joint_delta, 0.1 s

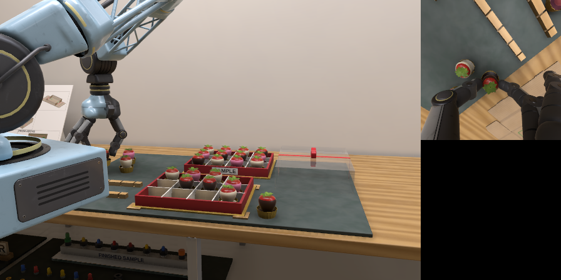R joints 14 59 68 112 -64 60 -69, 553 347 84, -3 1 -100, -90 43 3, 31, tips 0 -29 176, 30 112 167, 0 25 178, -30 112 166. Torso joints 549. Camera -206 -567 353, 81 54 -21, 55 -83 -2

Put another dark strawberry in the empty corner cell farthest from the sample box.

R559470530552509501493485t500505499i500492504m500493498r500492505 T499
